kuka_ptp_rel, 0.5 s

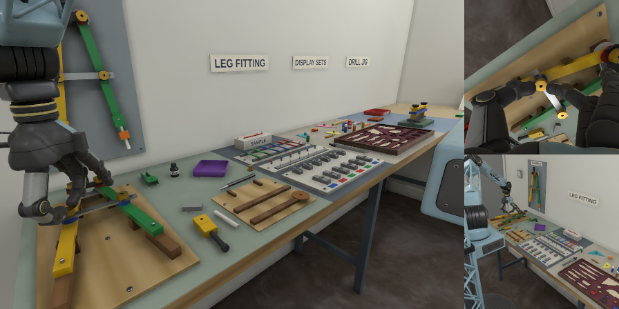R joints -65 56 -39 84 38 53 54, 650 503 59, 3 -2 -100, 78 -62 4, 17, tips 0 -22 157, 30 113 166, 0 18 159, -30 112 166. Torso joints 488. Camera 140 532 297, 71 -63 -33, -67 -74 -4

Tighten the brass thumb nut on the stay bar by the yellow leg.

PTP_REL {A1 4.70, A2 -3.59, A3 8.05, A4 0.85, A5 -7.42, A6 -3.41, A7 -32.65}
GRIP(25.8)
SET_thumb({thumb_x 0.0, thumb_y -3.9, thumb_z 0.0})
SET_index({index_x 0.0, index_y 1.1, index_z -0.7})
SET_middle({middle_x 0.0, middle_y 5.0, middle_z -0.1})
SET_ring({ring_x 0.0, ring_y 1.6, ring_z -0.8})
